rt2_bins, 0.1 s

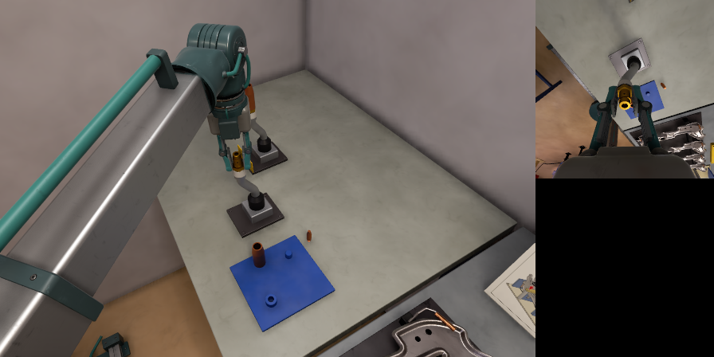R 263 -930 180, 0 0 -100, -80 -59 0, 22. Base. Camera -78 -559 623, 42 -57 -71, -84 -53 -7

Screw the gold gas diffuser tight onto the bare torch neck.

0 128 128 128 128 128 128 166 128 128 128
